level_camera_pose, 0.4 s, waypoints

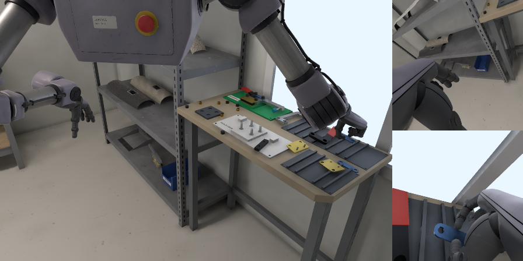R 570 583 974, 6 100 5, 99 -7 13, 8, tips 15 29 109, 22 59 110, 5 44 68, -12 41 61, -27 38 55. L -405 512 942, 0 100 0, -15 0 -99, 96, tips 15 12 123, 26 -105 124, 5 -106 125, -16 -106 122, -40 -102 103. Base. Camera 628, 0 49 87, 100 0 0
R643646493506600505599493513008t500500500i500500500m500500500r500500500l500500500 L399628485500600500485500401096t500500500i500500500m500500500r500500500l500500500 B500500500

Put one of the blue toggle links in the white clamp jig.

R615645506504600505598495520000t501511496i499491495m500500498r500501498l500501498 L399628486
